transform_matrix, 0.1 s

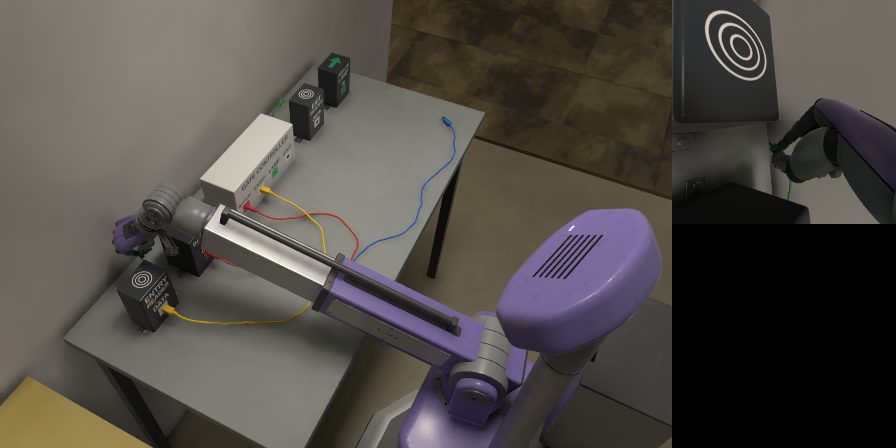R 840 132 83, 20 -33 -92, 71 70 -10, 0, tips 15 42 122, 16 61 122, 6 35 79, -8 28 67, -17 30 59. Base. Camera 38 642 1156, 32 -57 -76, -87 -49 0
matrix: -0.678 0.709 0.195 0.840 0.634 0.698 -0.333 0.132 -0.372 -0.102 -0.922 0.083; gripper: 0.000; thumb: 0.015 0.042 0.122; index: 0.016 0.061 0.122; middle: 0.006 0.035 0.079; ring: -0.008 0.028 0.067; little: -0.017 0.030 0.059
base: 0.000 0.000 0.000

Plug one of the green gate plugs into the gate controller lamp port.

matrix: -0.647 0.750 0.137 0.838 0.695 0.654 -0.297 0.126 -0.313 -0.097 -0.945 0.128; thumb: 0.018 0.063 0.112; index: 0.019 0.042 0.116; middle: 0.006 0.034 0.076; ring: -0.008 0.028 0.065; little: -0.016 0.031 0.058
